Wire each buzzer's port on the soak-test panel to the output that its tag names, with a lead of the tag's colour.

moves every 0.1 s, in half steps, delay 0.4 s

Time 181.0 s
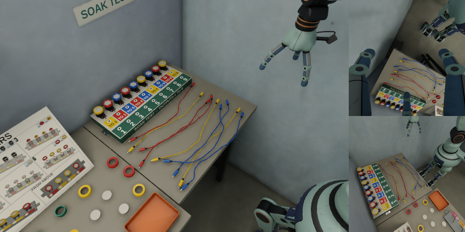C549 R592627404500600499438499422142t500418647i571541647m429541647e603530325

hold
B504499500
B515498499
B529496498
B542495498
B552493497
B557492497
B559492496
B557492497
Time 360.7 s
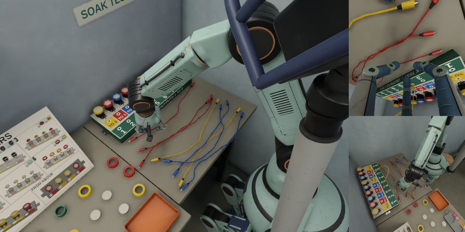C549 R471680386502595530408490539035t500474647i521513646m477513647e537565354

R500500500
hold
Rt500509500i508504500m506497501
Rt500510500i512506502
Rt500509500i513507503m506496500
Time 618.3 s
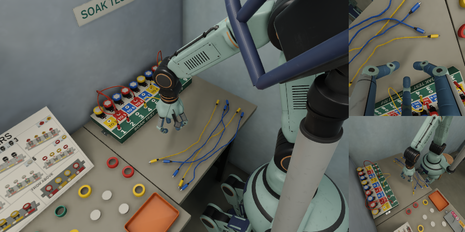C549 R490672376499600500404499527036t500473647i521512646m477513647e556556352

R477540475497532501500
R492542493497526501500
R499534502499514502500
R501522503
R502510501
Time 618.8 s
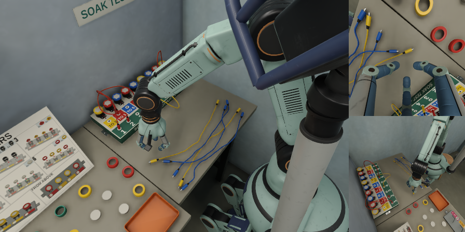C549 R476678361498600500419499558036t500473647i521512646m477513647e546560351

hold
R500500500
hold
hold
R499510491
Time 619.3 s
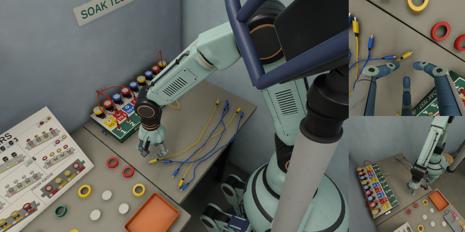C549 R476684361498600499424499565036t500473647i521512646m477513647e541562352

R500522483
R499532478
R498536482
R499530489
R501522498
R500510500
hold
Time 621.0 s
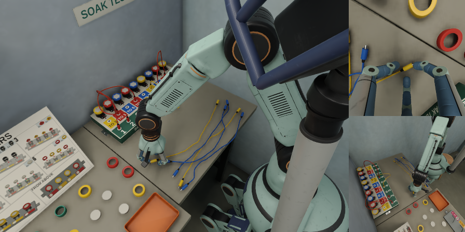C549 R475693356498600499425499566035t500474647i521512646m478513647e535566352

hold
hold
Rt500501500
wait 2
R500508500t500513500m508496501
R500516500
R500512500m508495500
Rm509494499
Rt500501500m509494499
Rm508495499
Rm510494498
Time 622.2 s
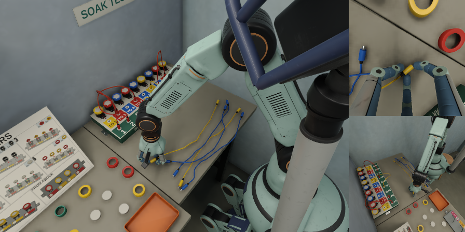C549 R475695356498600499425499566022t500486647i521512647m483510648e534566352

Rt500502499m510494496
Rt500503498m510495495
Rt500505497m507496494
Rt500507497m502498496
Rt500508497m497498498
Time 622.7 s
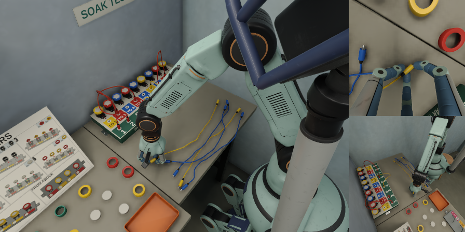C549 R475695357498600499425499566017t500487647i522512647m490505648e534566352

Rt500509497m495497498
Rm493495499
Rt500507498i501497500m493493500
Rt500502500i500496500m497493502
hold
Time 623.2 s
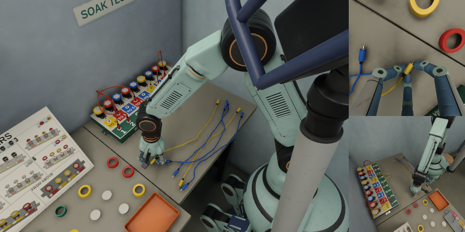C549 R476695356498600499425499566016t500489646i521513647m491508646e534567352

hold
Rt500493501i498499499m509508500
R500504500499500502500t500490501i496499498m512509499
R502502501497500509500t500488501i495498498m512509499
R504500499493498519500t500493501i495499498m509509498
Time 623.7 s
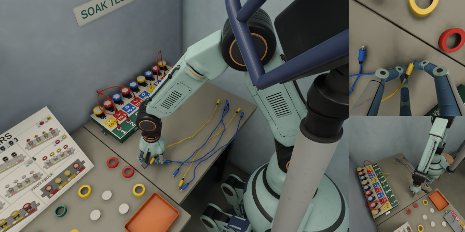C549 R475695356498600499425499566017t500492646i523513647m485501647e534567352

R504500499488496528500t500497501i500500501m500502499
R506498500486494533500t500503502i502501501m494497500
R504500501491494526500t500507502i503501501m492494501
R501500503496496511500t500510501
Rt500511500m497497501
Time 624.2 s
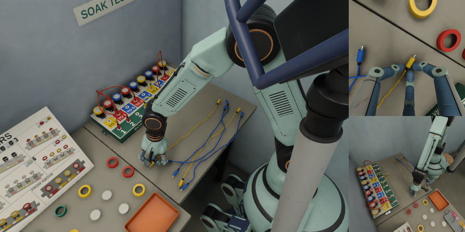C549 R476695356488599495424494565018t500483646i518511645m498512645e537565352

Rt500508498
Rt500501497
R500500500t500492498
Rt500492498
Rt500490499
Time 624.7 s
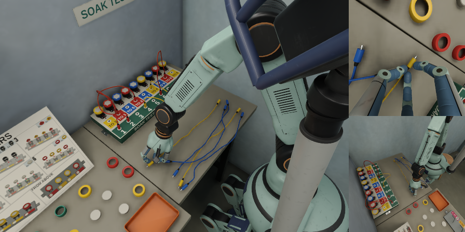C549 R476695356474596489424487563012t500494648i521512646m491507646e542563354

Rt500497500
R501500498499498504500t500500501
R502500501494492513500t500503502
R505500504491488520500
R504500506490486524500
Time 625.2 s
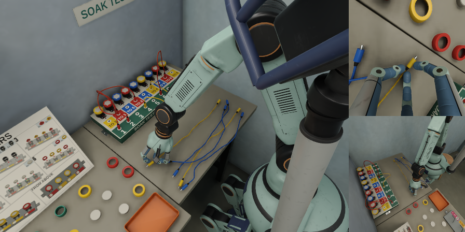C549 R476694356474596489424487563017t500486645i521512646m491506647e542563354

R503500503489484526500
R502500505486484529500
R501500504486484529500
R501500504484482528500
R501500504483482526500
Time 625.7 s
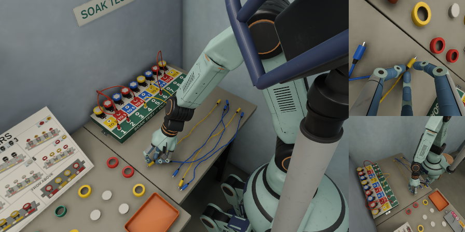C549 R477694356461590479421479557015t500488647i521512646m491506646e543562356

R502502505483482526500
R503502503483484526500
R503502503481484525500
R502502505480484523500
R503502503487488514500
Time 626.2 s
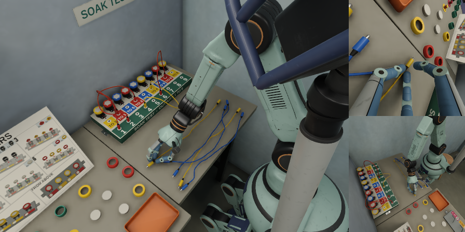C549 R477694357445573460420466549015t500488647i521512646m490506647e541567364

hold
R501500498t500499500
hold
Rt500498499
hold
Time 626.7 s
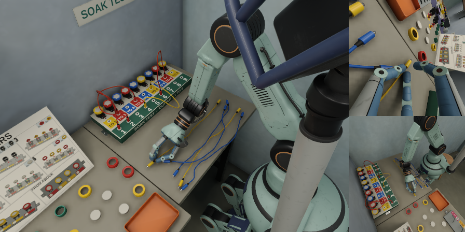C549 R477693357439555443421458545015t500489647i521512646m490506647e535575376

Rt500498500
Rt500499501
Ri492495501
Rt500500502
Rt500500502i491495500
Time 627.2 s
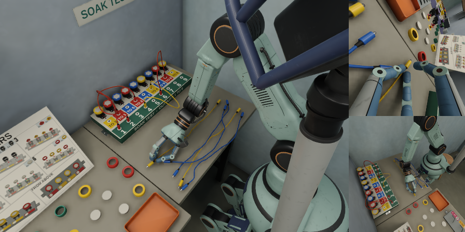C549 R477693357439555443421458544016t500488645i521512646m490506647e535576376

Rt500501502
hold
hold
Rt500500499
hold
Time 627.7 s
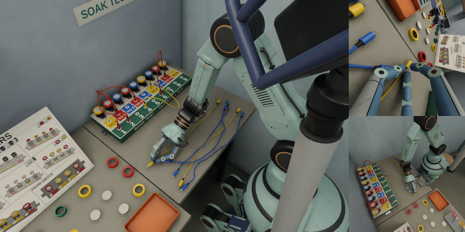C549 R477693357439555443421458544010t500488648i513508647m490506647e535576376

hold
Rt500499499
hold
hold
hold
Rt500505500i496497500m504497500
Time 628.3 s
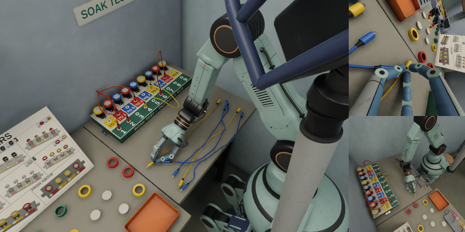C549 R477694357439555443421458544008t500489647i512507647m490506647e535576376

R500498500
R500494500i495497500m505497500
R500488500t500504500i495497500m504498500
R500482500t500502499i498499499m503499499
R500478500t500505498i494497497m506496497
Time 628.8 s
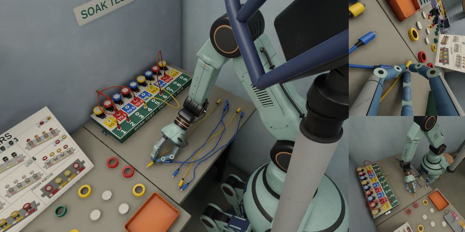C549 R477694357439555443421458544007t500489646i511507647m491505647e535576376

R500474500t500506497m507496496
R500472500i494497497
R500474500t500505498
R500480500
R500488500
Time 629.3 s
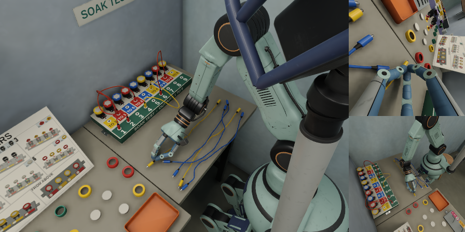C549 R477690357439555443421458545000t500493647i508504647m494504648e537573374

R500494500
hold
R500498500
hold
Rt500504498
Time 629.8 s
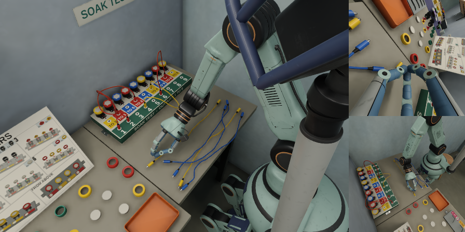C549 R477684357439555443421458545000t500493647i507504647m494504648e541569371

Rt500493499i506503500m494503500
hold
Rt500493499m494503500
Rt500492499i506503499m494503499
Rt500490500i506503499m494503499
Rt500489500i506503499m494503499
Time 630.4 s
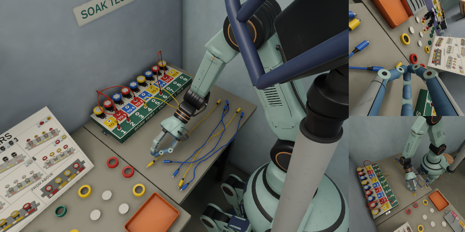C549 R477683357439555443421458544000t500492647i508504647m493504648e541569370

Rt500492501i507504501m494504500
Rt500495501m493504500
hold
Rm496502500
hold
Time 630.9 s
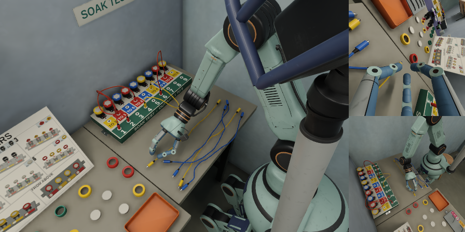C549 R477683357439555443421458544023t500478646i516509646m485509646e541569371

hold
R500500500504504493500
R498498499510508484500
R498498499514510477500
R497498501516514472500
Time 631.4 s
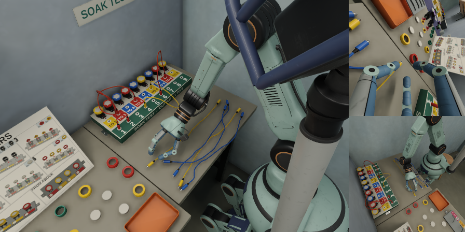C549 R477683357439555443421458544035t500474647i521512647m478513646e541569371

R497498501519514469500
R497496501519514469500
R497496503519514470500
R496498505519514470500
R496500505519514470500
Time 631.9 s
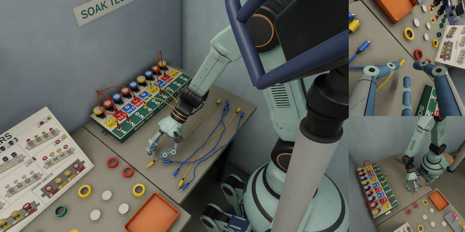C549 R477684358447571455418469548035t500473647i521512647m477513646e546564364

R497500503517516470500
R497498503517516468500
R496500505519516469500
R496502505519514470500
R496500505519514470500
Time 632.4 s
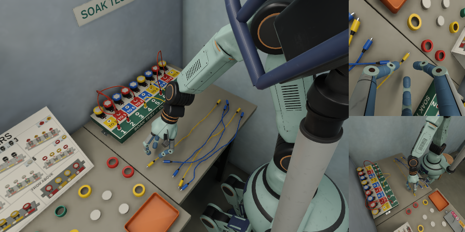C549 R477684359465590475417483554035t500473647i521512647m477513646e550559355

R498500506515514474500
R499500504513510479500
R499500502508506488500
R499500502
hold
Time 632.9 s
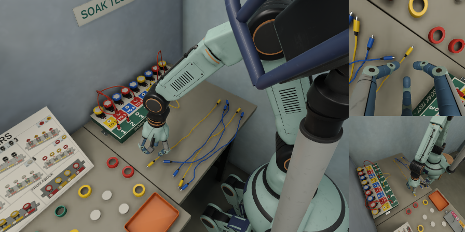C549 R476684361490599494422496563035t500473647i521512647m477513646e545561353

hold
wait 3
R498500499500490500500
R497500497500480500500
R493500496500472500500
R489500494500468500500
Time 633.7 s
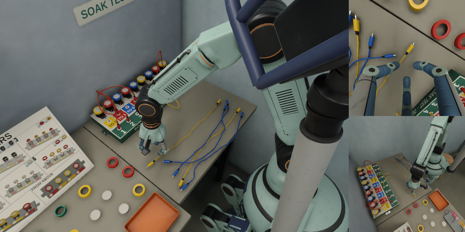C549 R476684362497600499424499566035t500473647i521512647m477513646e542562352

R486502491500466500500
R484500490500466500500
R486500491500470500500
R490500492500476500500
R493500496
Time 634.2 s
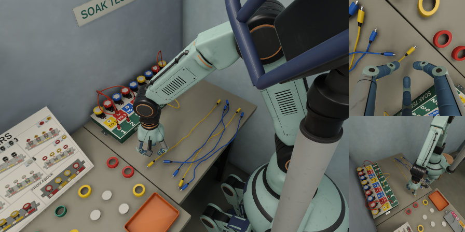C549 R475684360498600498412499547035t500473647i521512647m477513646e541563352

R495500496500496500500
hold
hold
hold
hold
